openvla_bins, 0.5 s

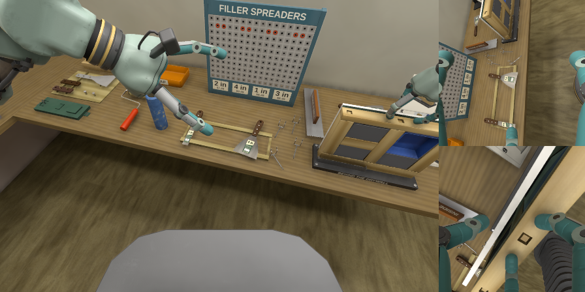R 543 -99 625, 3 50 86, -26 84 -48, 63, tips 0 -39 146, 35 19 146, -34 19 146. L -39 -96 397, 71 24 66, 20 83 -52, 142, tips 0 82 147, 71 -41 147, -71 -41 147. Base. Head 0 51. Camera 692, 0 -62 -78

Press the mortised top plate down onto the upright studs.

131 130 127 128 128 128 114 128 128 128 128 128 128 128 128 128 128 128 128 128 128 128 255 128 128 128 128 128 128 128 128 128 128 128 128 128 128
